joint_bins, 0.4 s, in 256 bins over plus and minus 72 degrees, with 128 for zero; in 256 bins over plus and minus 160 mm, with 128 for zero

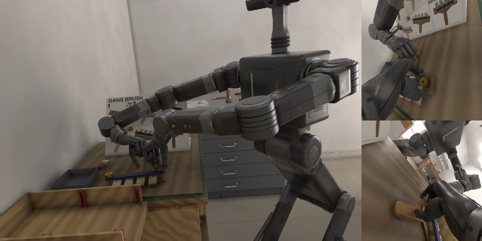R joints 72 42 -85 41 136 -107 -144, 464 -311 45, 1 47 -88, -72 61 32, 20, tips 15 23 124, 15 71 125, 6 43 74, -10 40 66, -22 39 60. L joints 81 0 -93 71 91 -48 -16, 446 -184 62, 0 0 -100, -10 99 0, 30, tips 14 -25 124, 25 -70 125, 7 -70 126, -10 -42 58, -22 -41 52. Torso joints 329. Base. Camera 822 660 473, -48 -84 -25, -85 52 -10

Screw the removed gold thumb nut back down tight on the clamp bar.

128 128 128 128 128 128 128 91 128 128 128 128 128 128 128 128 128 128 128 128 128 128 128 118 127 138 147 60 102 223 87 128 128 128 127 128 128 128 128 128 128 129 132 129 129 130 128 128 128 128
